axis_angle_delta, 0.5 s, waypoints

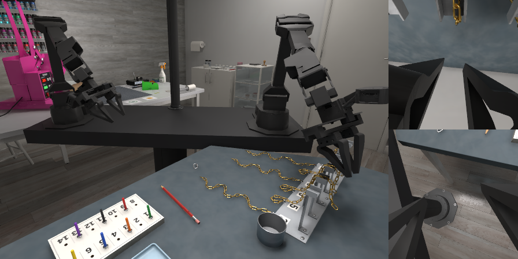R 336 -100 962, 7 57 -82, 99 -15 -2, 66. L 584 487 948, 48 33 -81, -56 83 0, 24. Camera 974 209 1180, -92 -8 -37, -9 100 0

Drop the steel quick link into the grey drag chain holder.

right position: 0.0 0.0 0.0; rotation: -0.52 0.02 0.85 0.1
left position: -8.1 -11.3 -0.1; rotation: -0.09 -0.14 -0.99 8.9; gripper: 2.7
